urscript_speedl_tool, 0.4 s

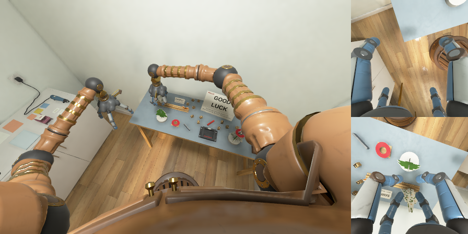R -127 742 623, 1 100 -2, -70 2 72, 56, tips 0 -38 179, 37 0 178, 0 38 179, -37 0 179. L -434 723 481, 0 100 0, 98 0 19, 195, tips 0 110 179, 110 0 179, 0 -110 179, -110 0 179. Camera 937, 0 84 54, 100 0 0

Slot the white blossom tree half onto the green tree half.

speedl(in_tool([-0.113, 0.119, -0.030, -0.03, -0.02, -0.65]), a=5) # right
rq_move(182) # right
set_thumb([0.000, 0.000, 0.000]) # right
set_index([0.000, 0.000, 0.000]) # right
set_middle([0.000, 0.000, 0.000]) # right
set_ring([0.000, 0.000, 0.000]) # right
speedl(in_tool([0.000, 0.000, 0.000, 0.00, 0.00, 0.00]), a=5) # left
rq_move(0) # left
set_thumb([0.000, 0.000, 0.000]) # left
set_index([0.000, 0.000, 0.000]) # left
set_middle([0.000, 0.000, 0.000]) # left
set_ring([0.000, 0.000, 0.000]) # left
